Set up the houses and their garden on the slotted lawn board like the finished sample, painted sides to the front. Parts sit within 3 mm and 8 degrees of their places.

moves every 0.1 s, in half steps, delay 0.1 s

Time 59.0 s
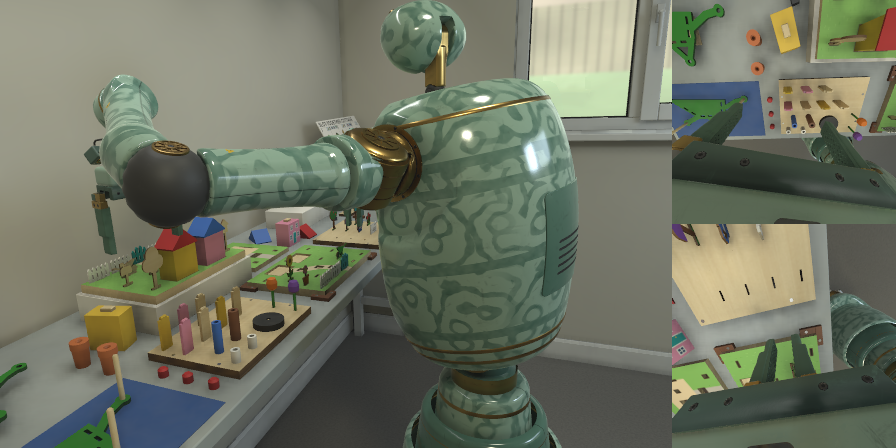C514 R512587585500600499592500461022e580520608 L422553443500600500562500579110e455519383

R546502599
R544502595
R539504584
R531510568
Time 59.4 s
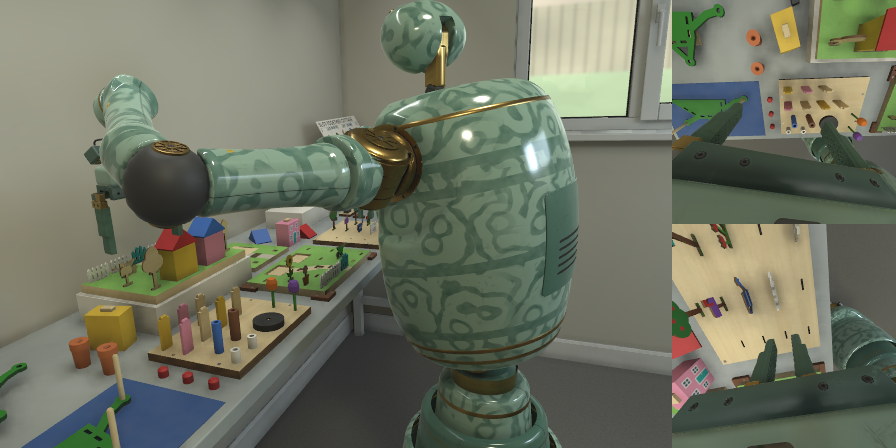C514 R521588606500600499592500461022e593522608 L422553443499600500562500579110e455519383

R521524548
R513538530
R506544512
R502540504
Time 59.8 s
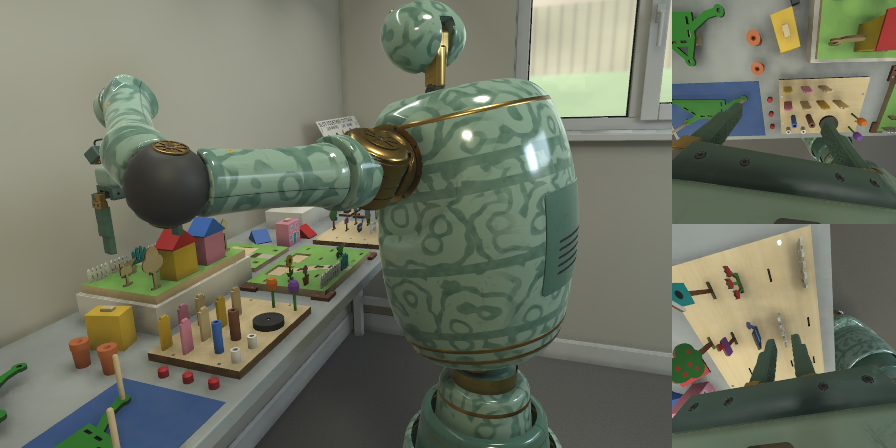C514 R526593617500600499592500461022e597525608 L422553443499600500562500579110e455519383

R500528500e494504501
R500518497
R498510499
R501506498
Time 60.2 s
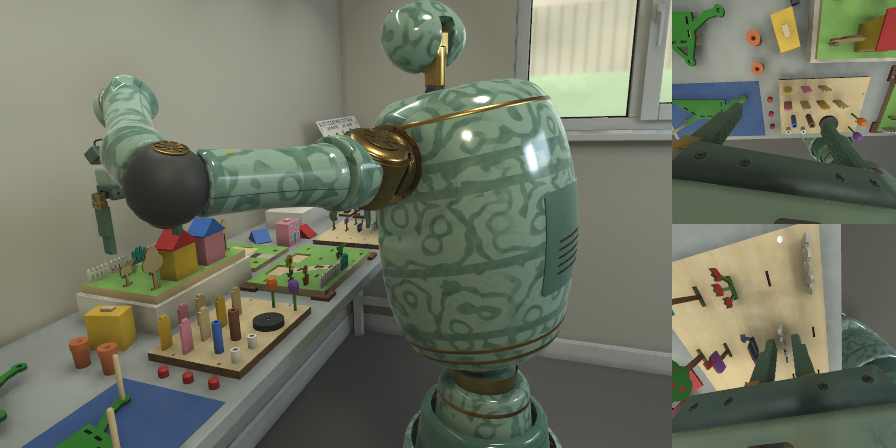C514 R527600618500600499592500460022e596527608 L422553443499600500562500579110e455519383

hold
hold
R500498500500500500478
hold
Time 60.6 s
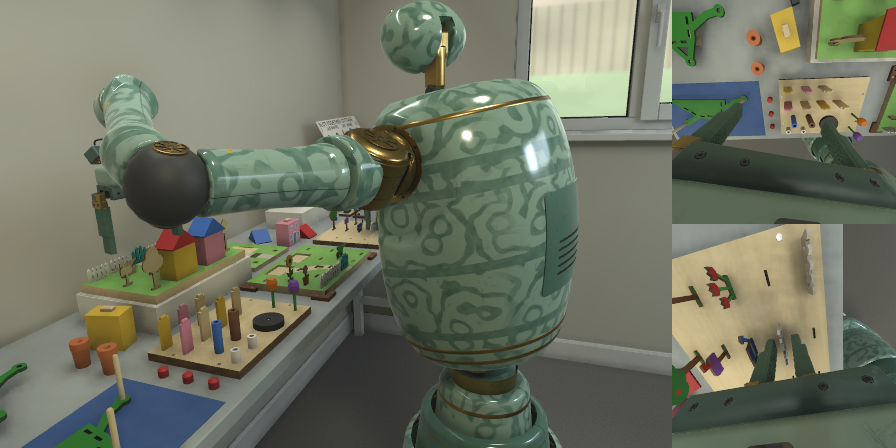C514 R527600617500600499592500460022e596527608 L422553443499600500562500579110e455519383

hold
R500492500
R501478498
R500460497
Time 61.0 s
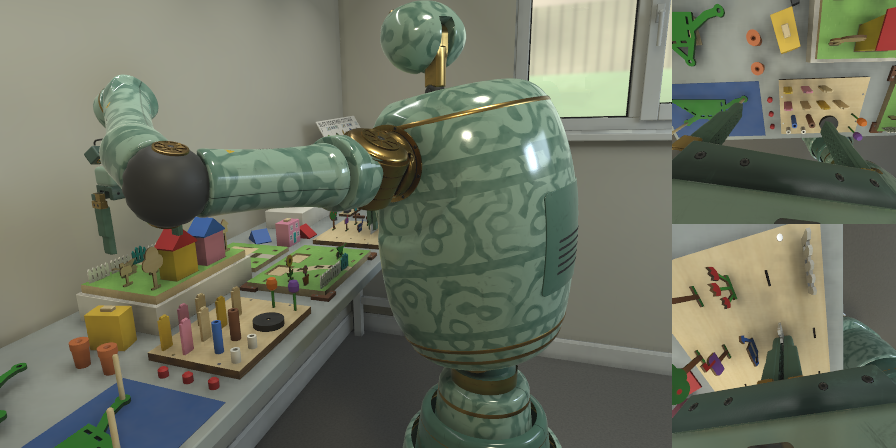C514 R527600618500600499592500461002e596527608 L422553443499600500562500579110e455519383

R501442496
R499442484
R494458468500500500500
R487478443
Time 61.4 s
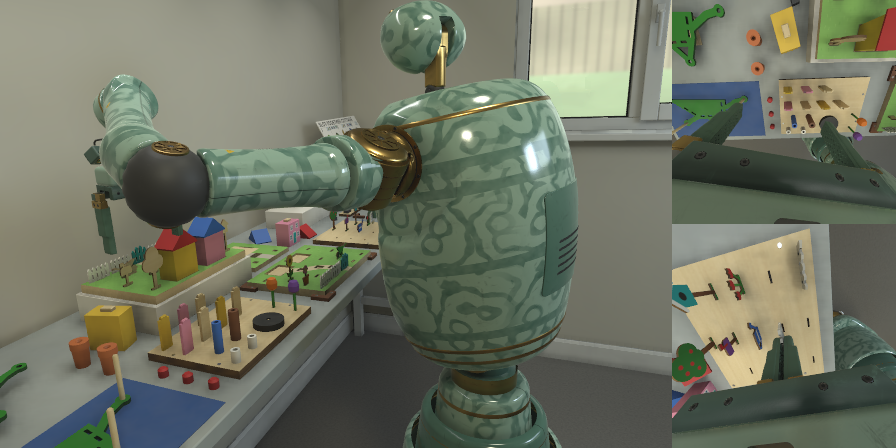C514 R526590616500600499592500460003e598524608 L422553443499600500562500579110e455519383

R481490421
R479498404
R477500398
R476500395e456486502
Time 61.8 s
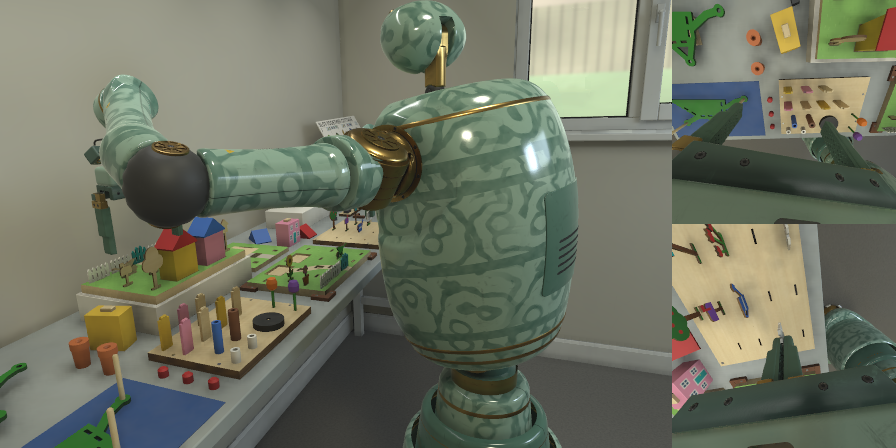C514 R523587601500600500592500461003e594522608 L422553443499600500562500579110e455519383

R477500393e447484501
R478500396e435486497
R478500399
R480506413
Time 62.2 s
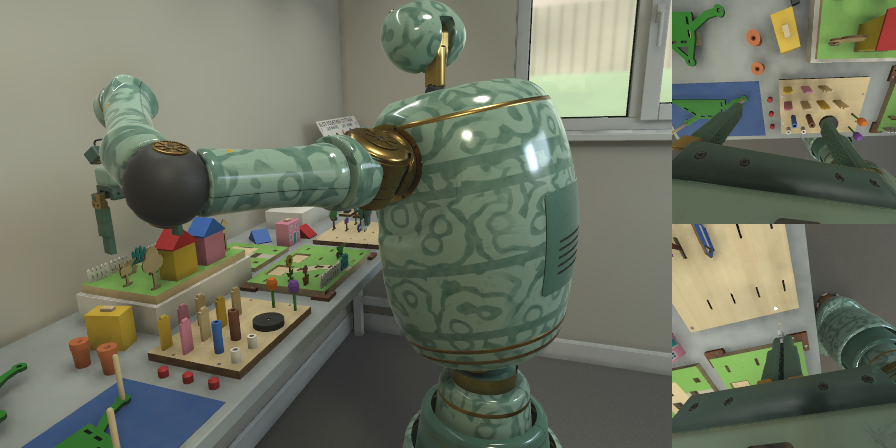C514 R518587578500600500592500461003e583519608 L422553443499600500562500579110e455519383

R485516434
R491526458
R496534479
R499532492
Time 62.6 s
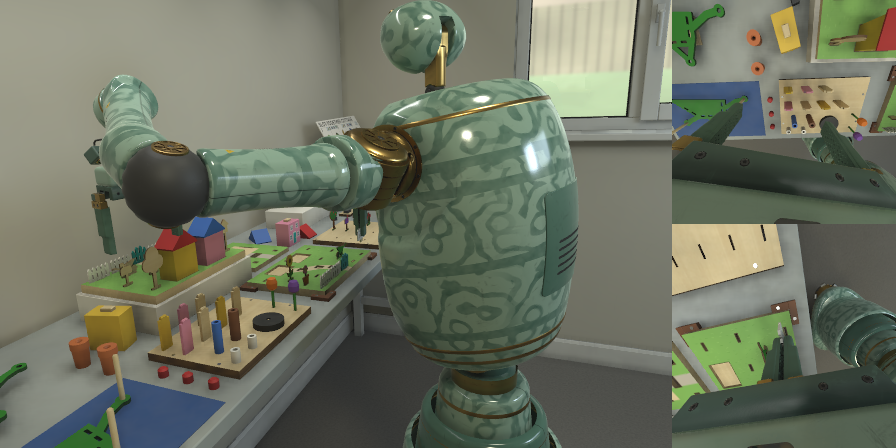C514 R515590563500600499592500460003e571519606 L422553443499600500562500579110e455519383

R500524497
R501514498
R500508500
hold
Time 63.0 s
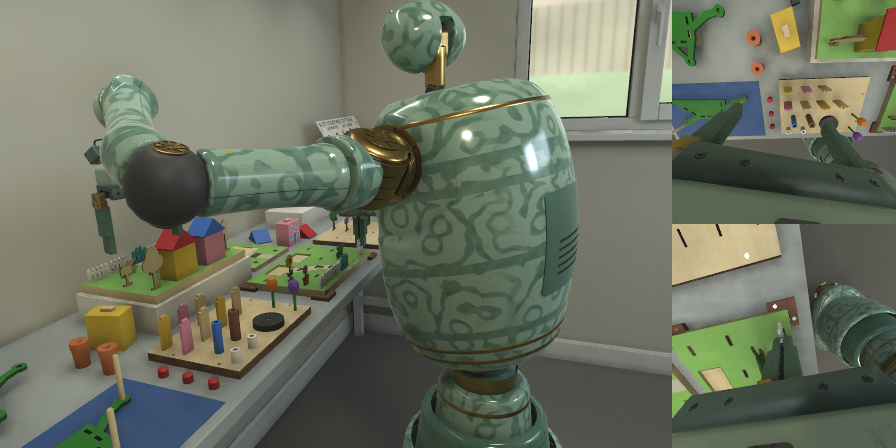C514 R514595562500600499592500461003e570523606 L422553443499600500562500579110e455519383

hold
hold
R502500501
R502504501
R502506501
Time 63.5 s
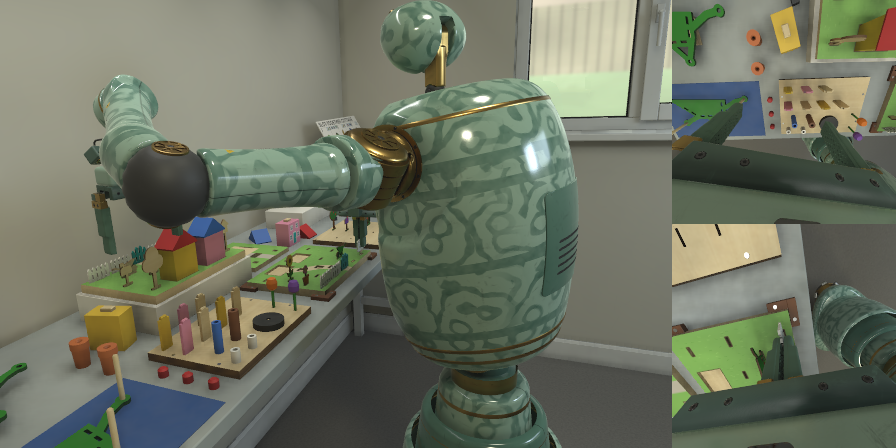C514 R514596562500600499592500461003e570523606 L422553443499600500562500579110e455519383

R500508500
R500508500
R500508500
R500508500
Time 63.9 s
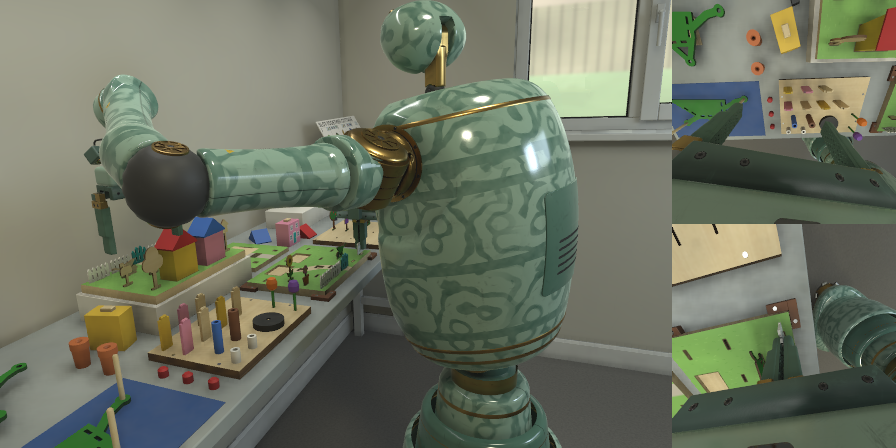C514 R514598563500600499592500461003e570524606 L422553443499600500562500579110e455519383

R501510498
hold
R500504500
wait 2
R500500500
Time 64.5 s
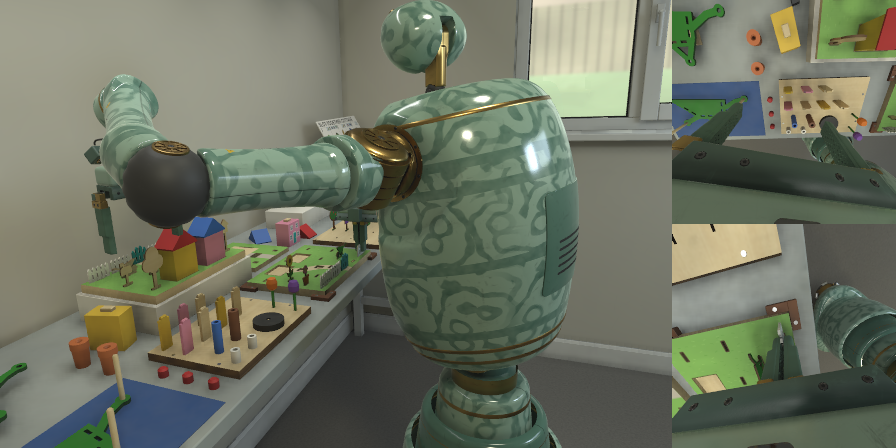C514 R514599563500600499592500461003e569525606 L422553443499600500562500579110e455519383

hold
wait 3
R500500500500500500519
hold
hold
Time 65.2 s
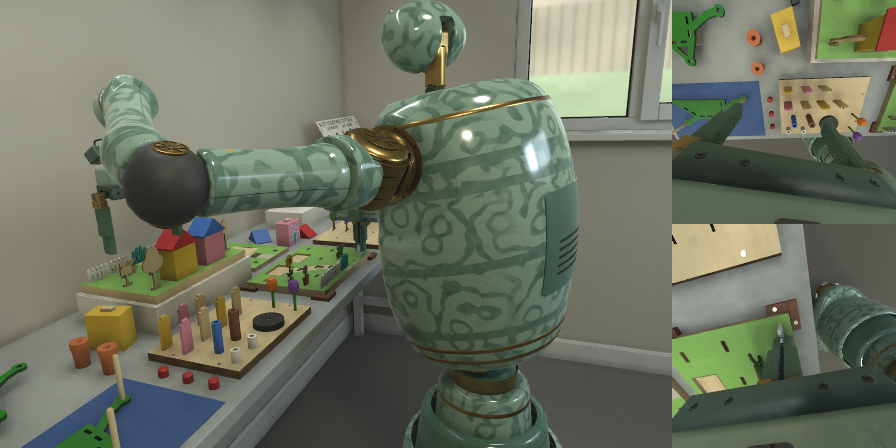C514 R514599563500600499592499461005e569525606 L422553443499600500562500579110e455519383

hold
R501494498
R501484498
R502468501
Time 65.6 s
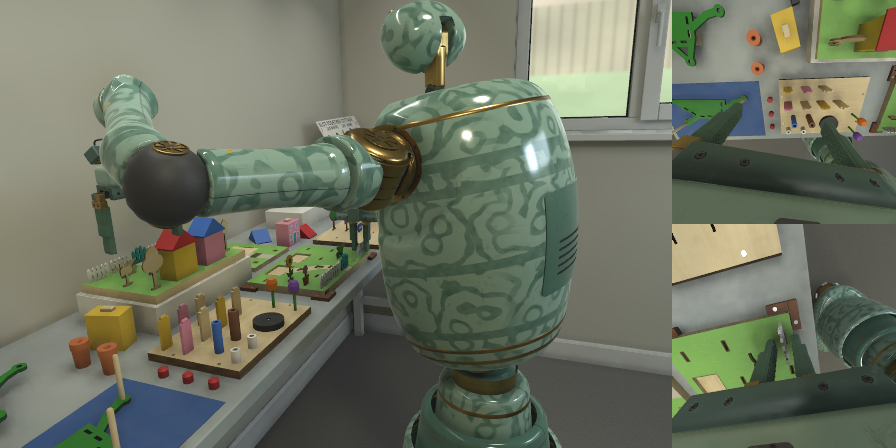C514 R514599562500600499592500461022e569525606 L422553443499600500562500579110e455519383

R504450505
R509446514
R516460532
R525478554
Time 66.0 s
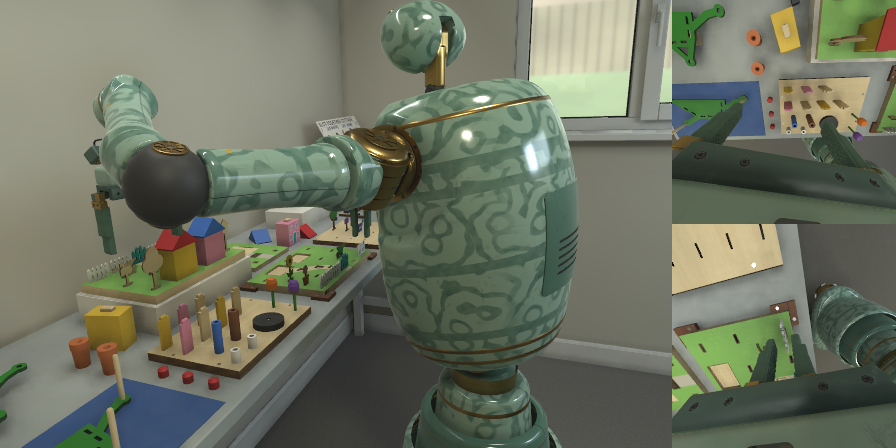C514 R515589565500600499592500461022e572520606 L422553443499600500562500579110e455519383

R534492575
R542498591
R545500596
R545500596
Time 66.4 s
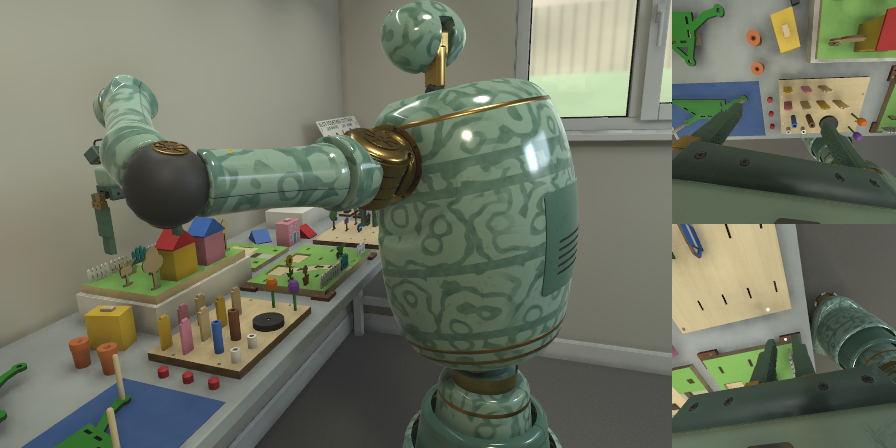C514 R523587582500600499592500461022e587520608 L422553443500600500562500579110e455519383

R544500598
R544500598
R546500599
R544500598
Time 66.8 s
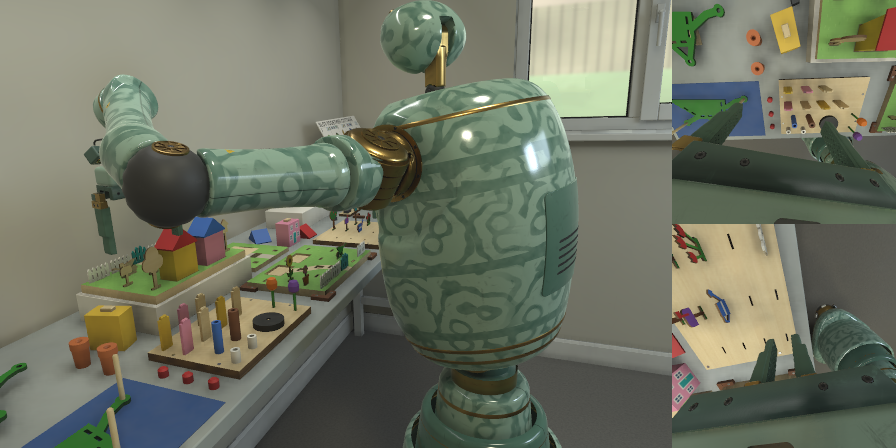C514 R532587603500600499592500461022e602523607 L422553443499600500562500579110e455519383

R544500598
R542502591
R536504582
R529514564
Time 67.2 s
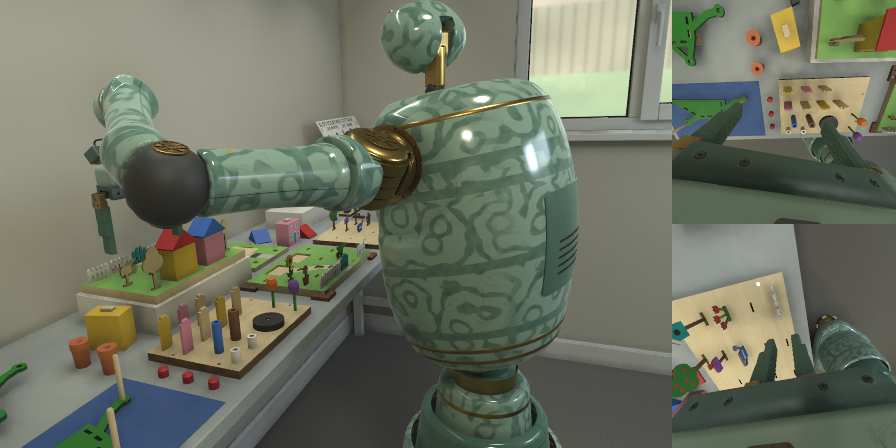C514 R540588621500600499592500461022e610524605 L422553443499600500562500579110e455519383

R519530542
R509540524e493504502
R503542510
R499534502
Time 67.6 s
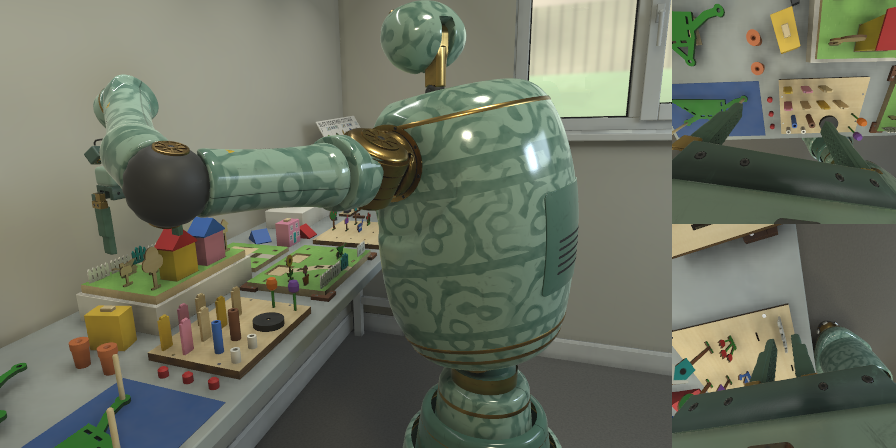C514 R545594631500600499592499461022e610526605 L422553443499600500562500579110e455519383

R500526497
R500516500
R500508500
R500504500
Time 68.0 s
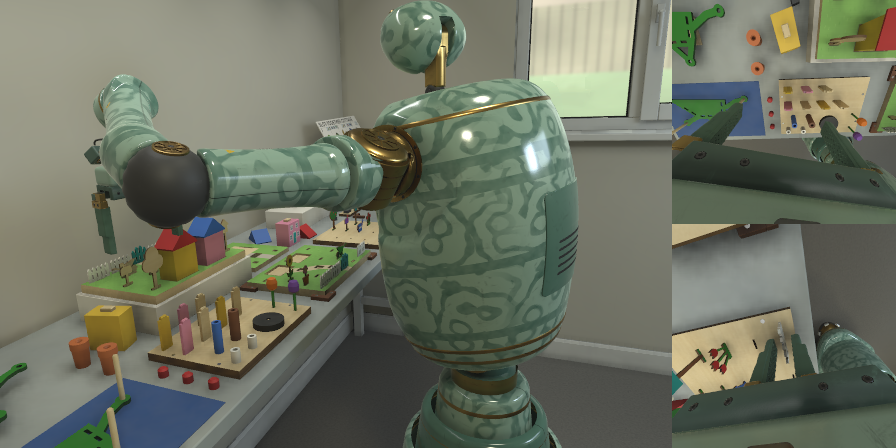C514 R545600632500600499592500461022e609527605 L422553443499600500562500579110e455519383

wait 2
R501498498
hold
R500498500500500500478
hold
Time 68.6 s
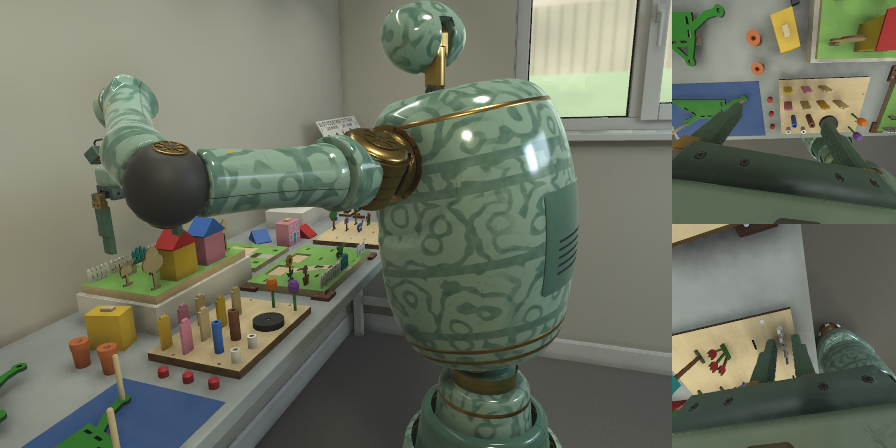C514 R545600632500600500592500461022e609527605 L422553443499600500562500579110e455519383

hold
hold
R501494498
R501482498
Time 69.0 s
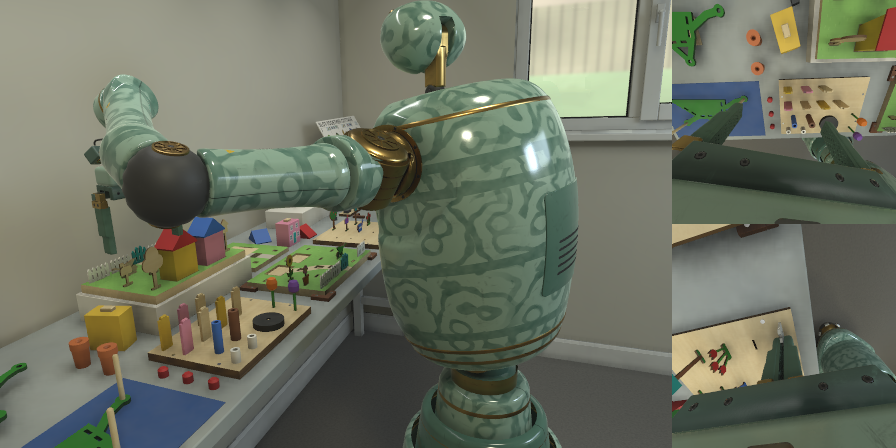C514 R544600632500600499592500461002e609527605 L422553443499600500562500579110e455519383

R503462500
R501440498
R500434497
R498450493500500500500
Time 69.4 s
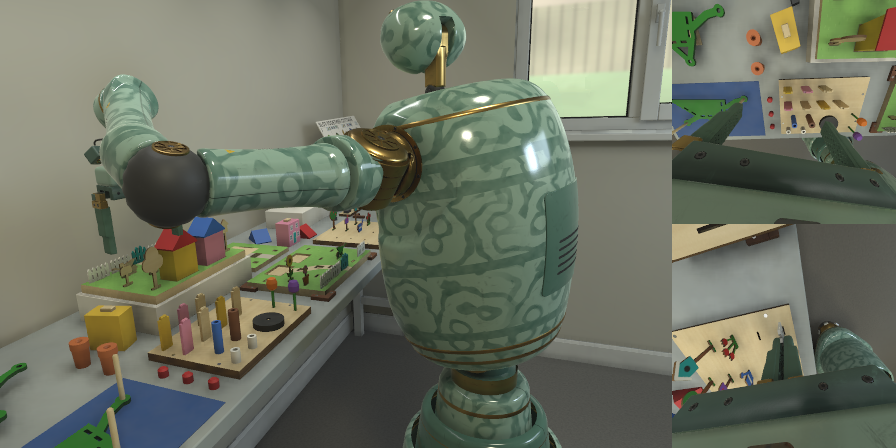C514 R545591631500600500592500461003e611525605 L422553443499600500562500579110e455519383

R491470478
R480488453
R469498427
R461500411
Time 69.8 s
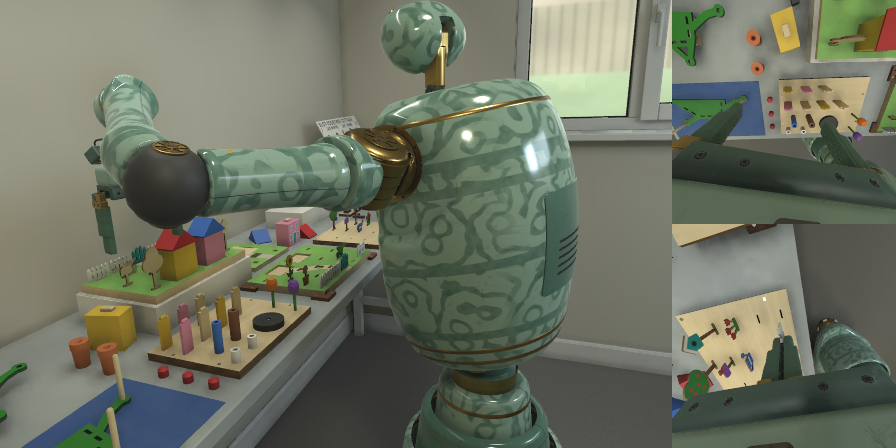C514 R542585625500600500592500460003e611524605 L422553443499600500562500579110e455519383

R456500402e471488508
R455500399
R455500399
R457500398
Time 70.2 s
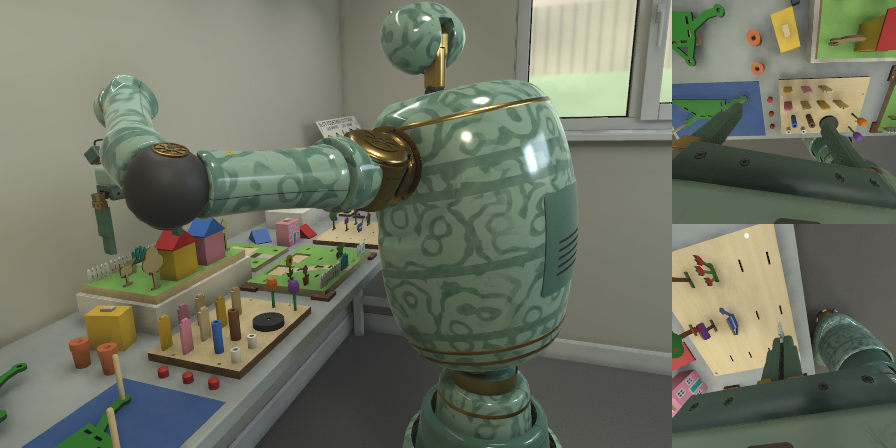C514 R532585604500600500592500460003e605522606 L422553443499600500562500579110e455520383

R457500398
R455500399
R455500399
R455500399
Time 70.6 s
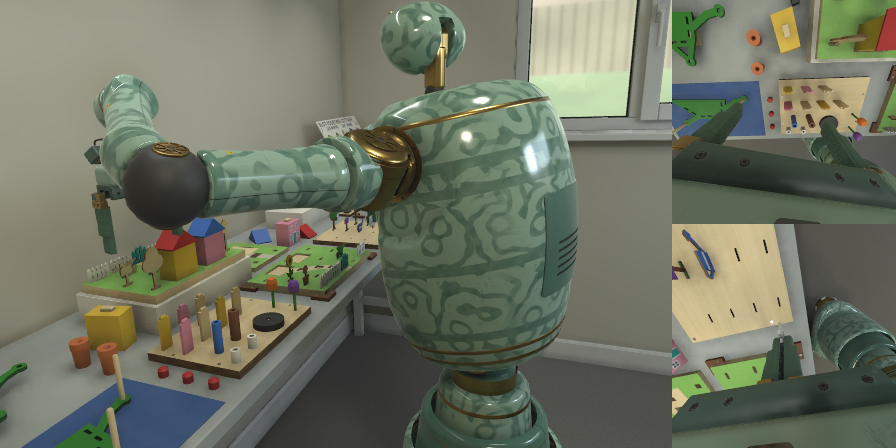C514 R523585582500600500592500460003e592520608 L422553443499600500562500579110e455520383

R457500398
R454500398
R458498406
R462498417
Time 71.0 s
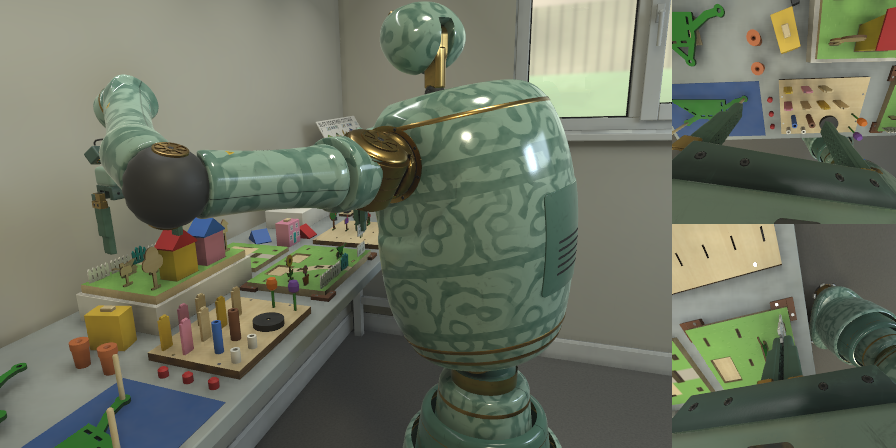C514 R514586560500600500592500461003e571517606 L422553443499600500562500579110e455520383

R472504437
R485518464
R494530485
R498538496
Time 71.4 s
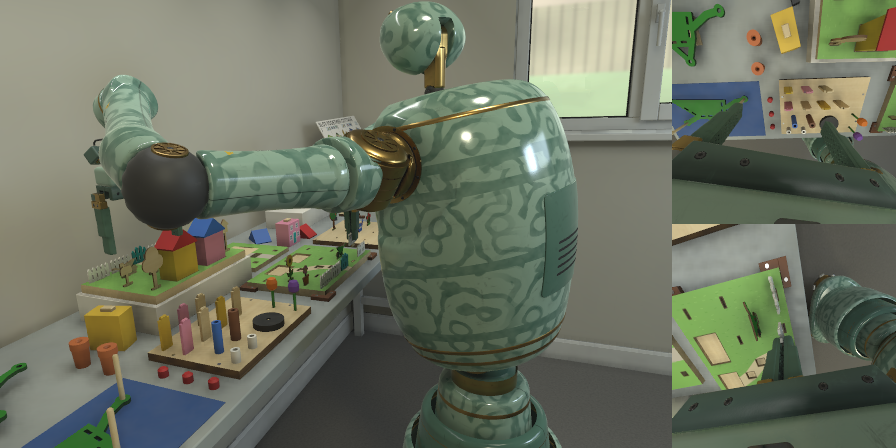C514 R509588549500600499592499461003e557516601 L422553443499600500562500579110e455520383

R500536500
R500526500
R500516500
R502510501
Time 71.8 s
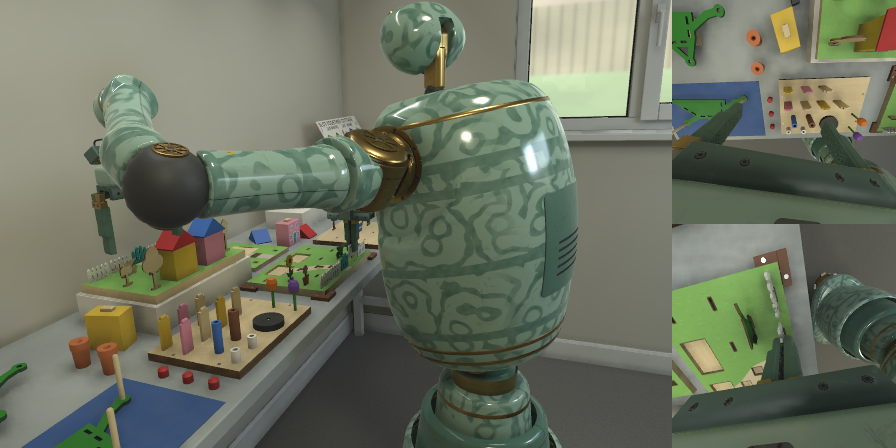C514 R509595549500600499592500461003e556522601 L422553443499600500562500579110e455520383

hold
hold
hold
R500500500
R500504500
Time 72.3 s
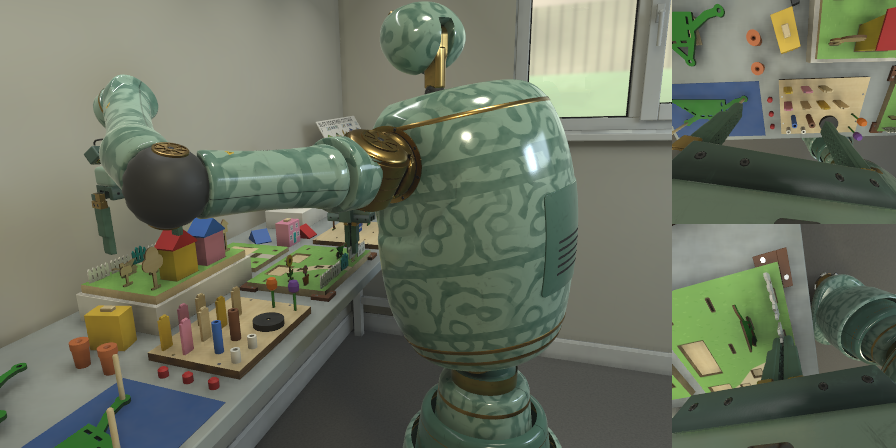C514 R509596549500600499592500461003e556523601 L422553443499600500562500579110e455520383

R501506498
R501508498
R500508500
R500508500
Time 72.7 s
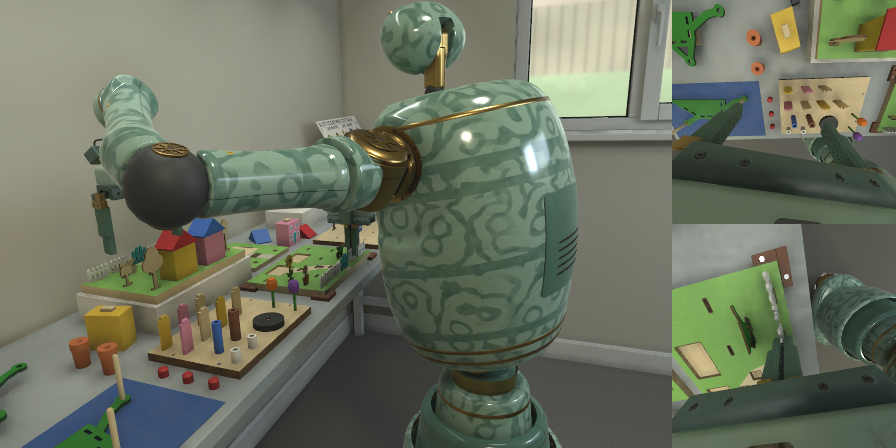C514 R509598549500600499592500461003e555524601 L422553443499600500562500579110e455520383

R500508500
R500510500
R500508500
hold
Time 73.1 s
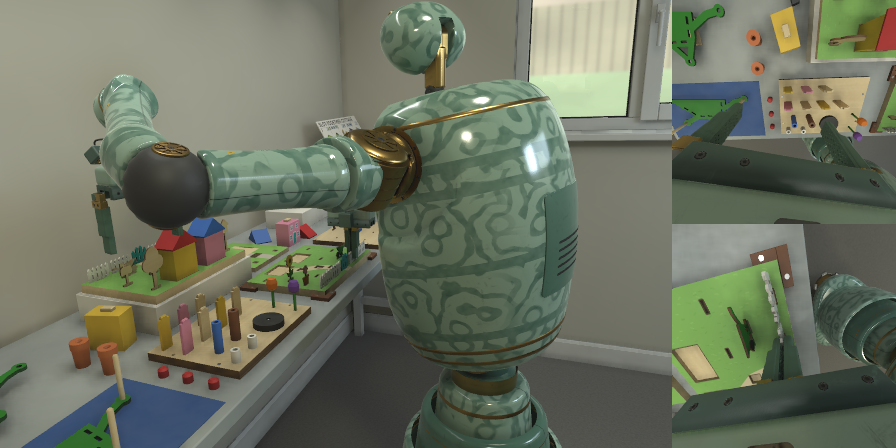C514 R509599549500600499592500461003e555525601 L422553443499600500562500579110e455520383

hold
R500500500
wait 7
R500500500500500500519
hold
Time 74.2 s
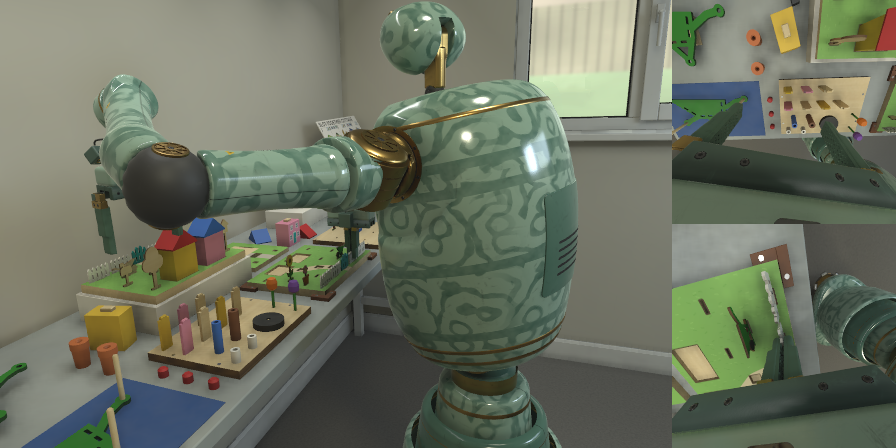C514 R509599549500600499592500461003e555525601 L422553443499600500562500579110e455520383

hold
hold
R501496498
R503488500
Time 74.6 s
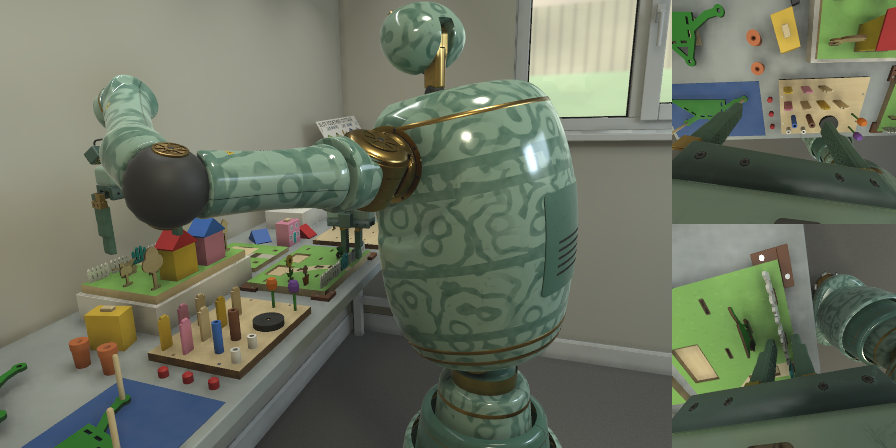C514 R509599549500600499592499461022e555525601 L422553443499600500562500579110e455520383

R503478500
R502460504
R502446511
R504452528
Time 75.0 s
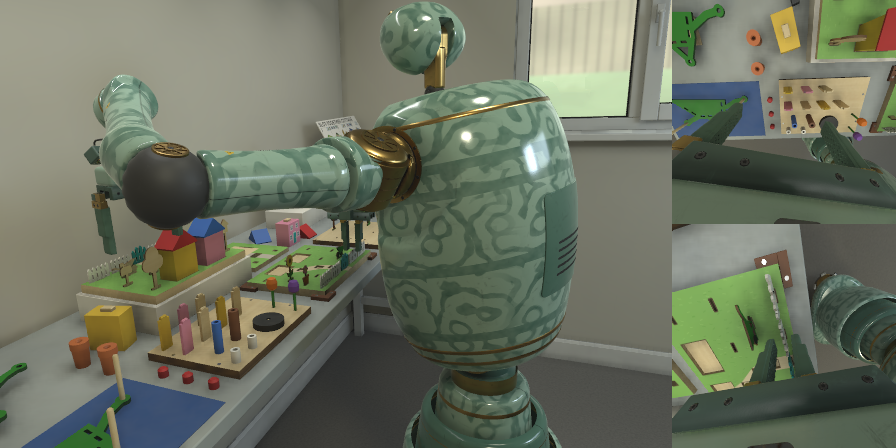C514 R509593550500600499592500461022e556522602 L422553443499600500562500579110e455520383

R505470546
R509486572
R512496591
R513498602
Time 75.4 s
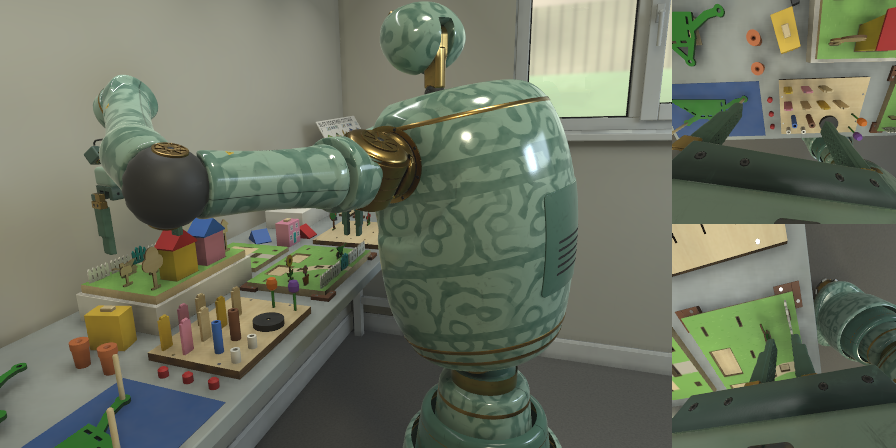C514 R510587562500600499592500461022e565518604 L422553443500600500562500579110e455520383

R514498608
R514500608
R514500605
R514498605
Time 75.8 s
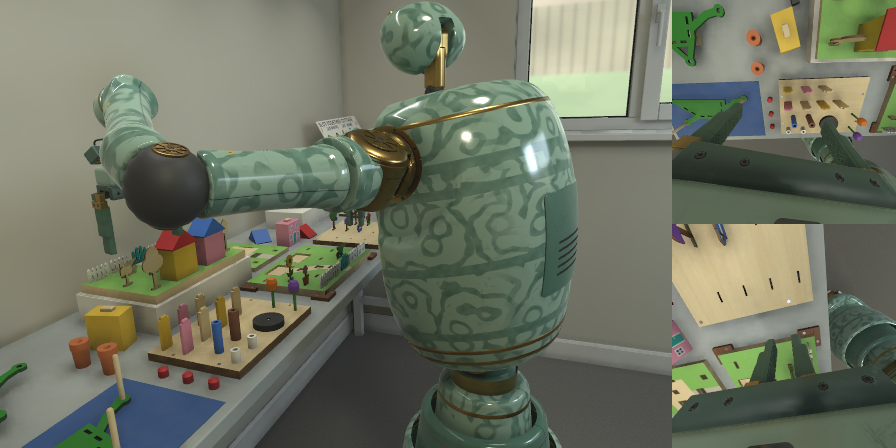C514 R513587585500600499592499461022e579520608 L422553443499600500562500579110e455520383

R513498607
R513498607
R511500603
R509504589
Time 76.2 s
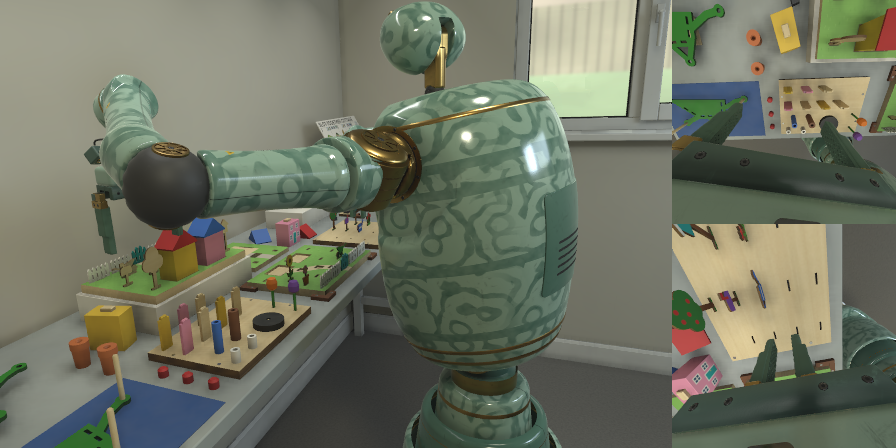C514 R515587608500600499592499461022e586523608 L422553443499600500562500579110e455520383

R507510570
R505528546
R502542527
R502546511
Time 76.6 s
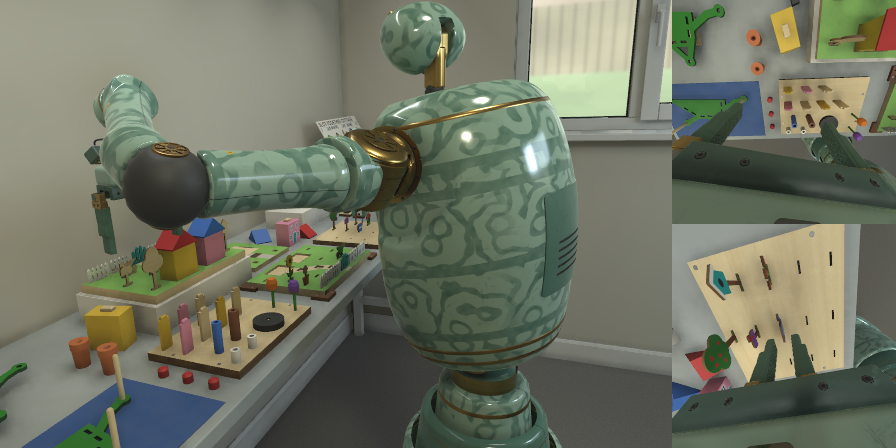C514 R517592621500600499592499461022e587525608 L422553443499600500562500579110e455520383

R500540503
R498530499
R500520497
R501510498
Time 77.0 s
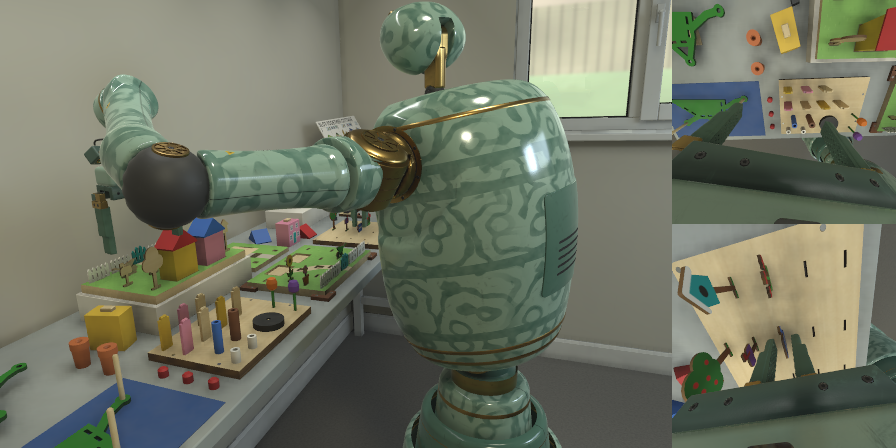C514 R516599622500600499592500461022e586529608 L422553443499600500562500579110e455520383

R501504498
R500502500
hold
hold
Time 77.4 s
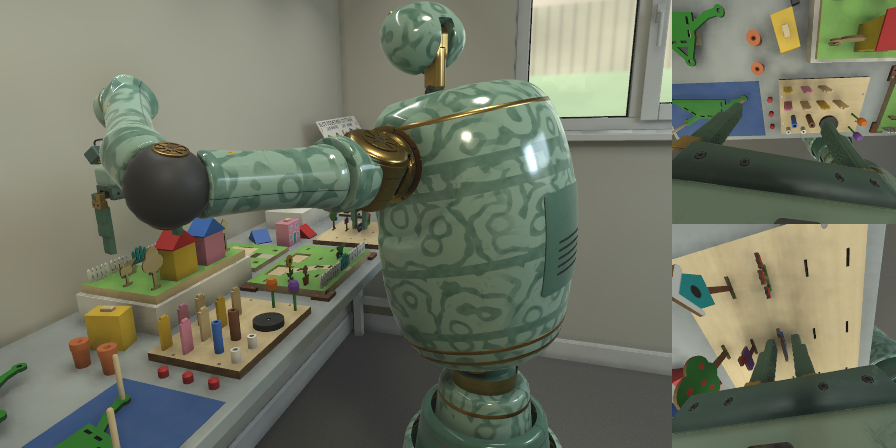C514 R517601622500600500592500461022e586530608 L422553443499600500562500579110e455520383

hold
R500498500500500500478
hold
hold
hold
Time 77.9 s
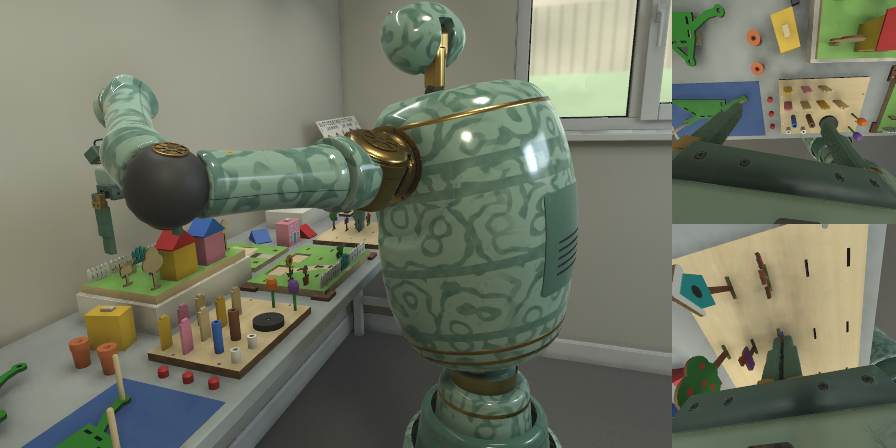C514 R516601622500600500592500461002e586530608 L422553443499600500562500579110e455520383

R501492498
R501480498
R501462498e504478501
R501444496e504470501
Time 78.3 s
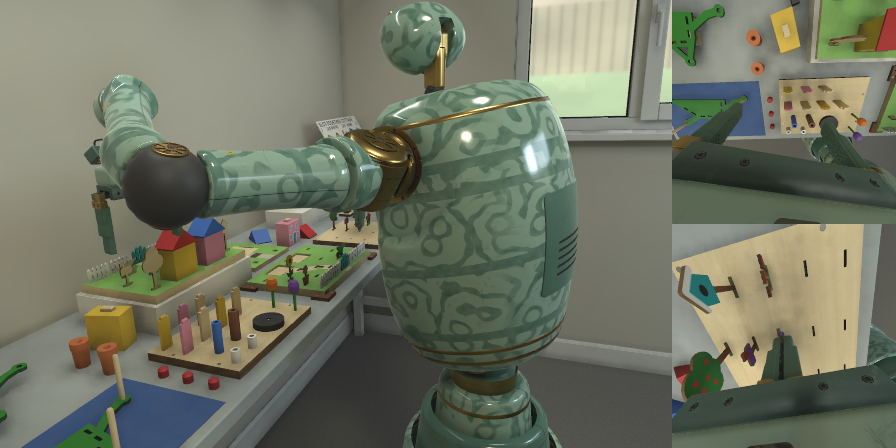C514 R516598622500600500592500461002e586529608 L422553443499600500562500579110e455520383

R498442486e503472500
R492456471
R485474449
R478490426
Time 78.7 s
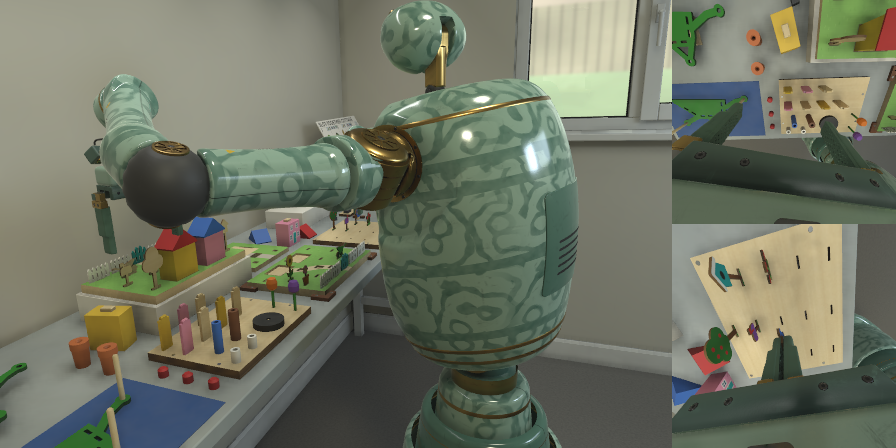C514 R515588617500600500592500460002e587524608 L422553443499600500562500579110e455519383

R471498408
R469500402
R468498399
R468498399
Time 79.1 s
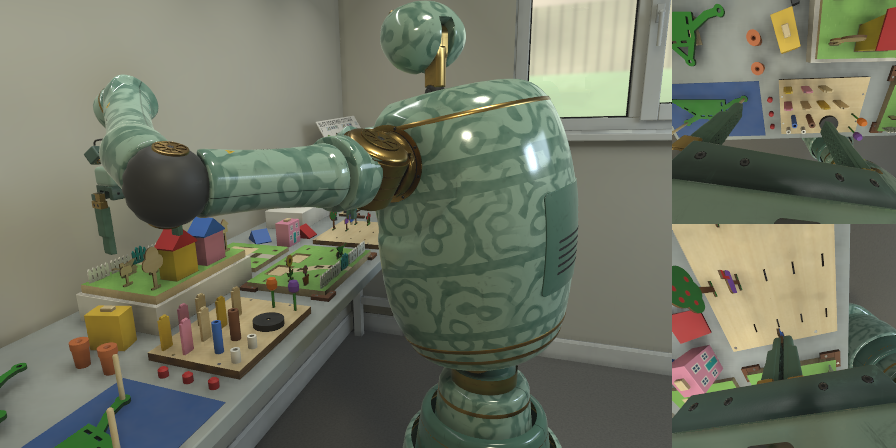C514 R509587598500600500592500460002e581522608 L422553443499600500562500579110e455519383

R468500396e446484492
R469500397
R469500397
R468498399
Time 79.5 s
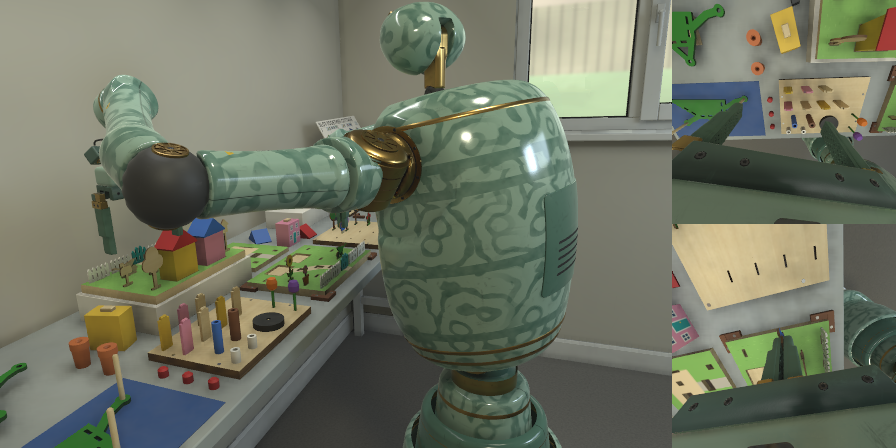C514 R502587576500600500592500460002e569519606 L422553443499600500562500579110e455520383

R467500398499500502500
R468500396
R469500397
R468498399
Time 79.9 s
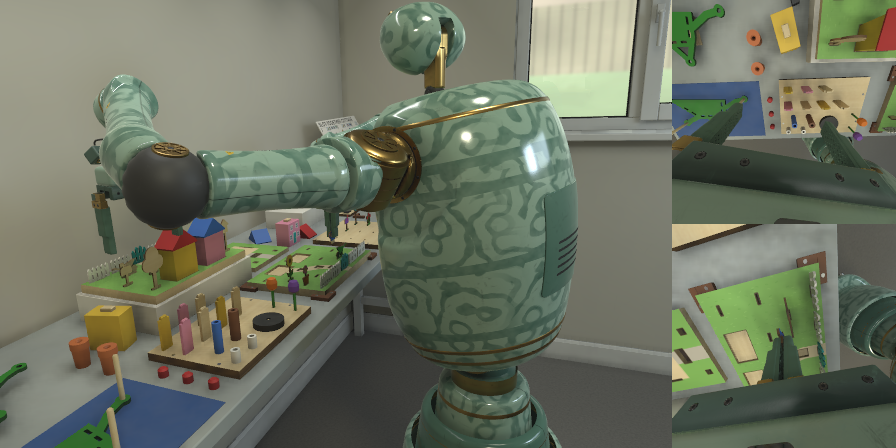C514 R496587554500600500592500460002e553517600 L422553443499600500562500579110e455520383

R467498400
R470498403
R475504416
R481514436
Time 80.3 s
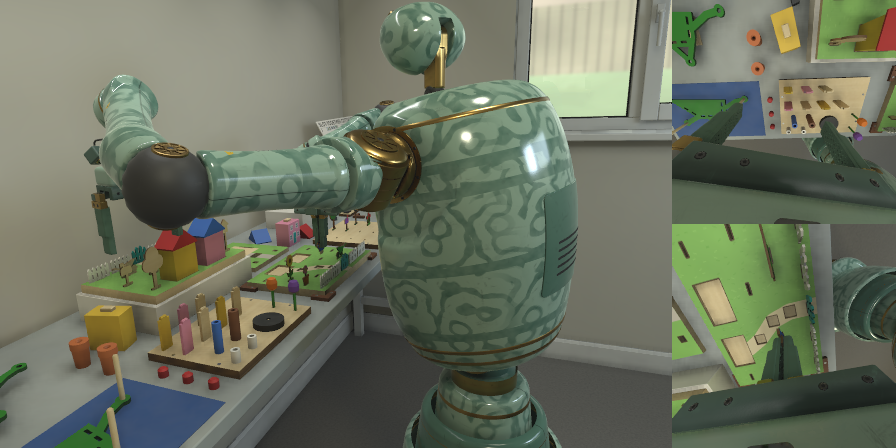C514 R489587533500600499592500461002e536515588 L422553443499600500562500579110e455520383

R488526459
R493534480
R499532492
R501524498
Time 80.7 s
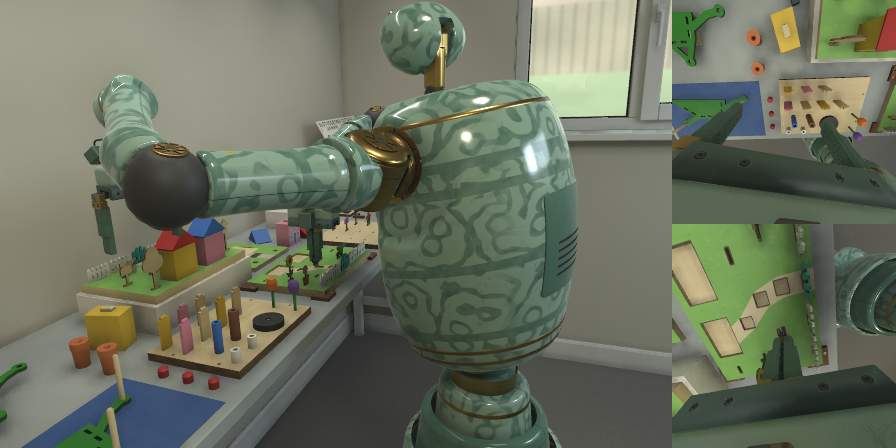C514 R486593525500600499592500460002e529519581 L422553443499600500562500579110e455520383

R502516501
R500508500
R500502500
hold
